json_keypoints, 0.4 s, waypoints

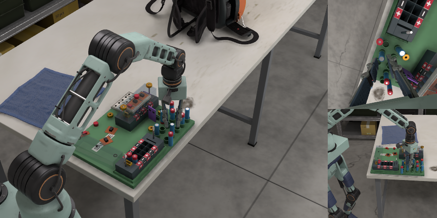R 573 217 947, 1 -1 -100, -87 50 -1, 27. Base. Camera -101 -791 2066, 40 64 -66, 84 -54 0
{"arm": {"points": [572.0, 218.0, 1066.6, 593.5, 205.3, 946.9, 552.4, 229.1, 946.4]}, "base": [0.0, 0.0, 0.000]}

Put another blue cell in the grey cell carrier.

{"arm": {"points": [571.9, 217.7, 1067.3, 587.0, 208.9, 947.5, 558.9, 225.2, 947.1]}, "base": [-0.2, 0.0, 0.000]}
